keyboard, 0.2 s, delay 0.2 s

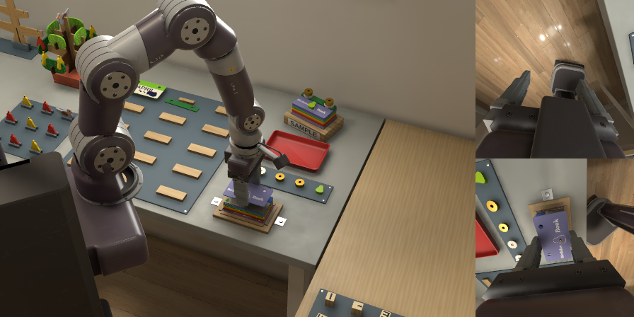R -9 1164 1134, 1 100 0, -41 1 -91, 55. L -814 1135 1230, 0 100 0, 94 0 35, 94. Base. Camera 1235, -2 69 73, 100 3 0

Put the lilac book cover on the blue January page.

R> f4 x5
